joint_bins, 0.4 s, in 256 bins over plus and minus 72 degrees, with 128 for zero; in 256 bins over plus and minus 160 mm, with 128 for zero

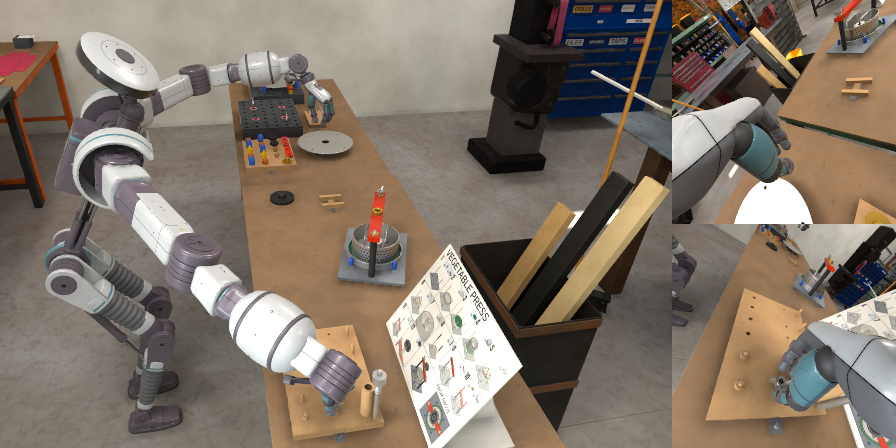R joints 107 74 -100 21 141 -96 -115, 506 -922 33, 0 0 -100, 49 87 0, 28, tips 21 34 153, 30 82 155, 6 82 155. L joints 116 54 -81 68 106 -66 -35, 883 415 193, 0 1 -100, -71 71 0, 16, tips 21 -40 153, 30 -76 155, 6 -76 155. Torso joints 437. Base. Camera 208 -1744 1107, 28 79 -54, 95 -32 3

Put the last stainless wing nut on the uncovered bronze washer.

123 124 130 120 131 126 124 40 128 132 128 127 123 128 128 123 128 128 128 128 128 128 128 128 34 128 128 128 128 128 128 128 128 128 128 128 128 128
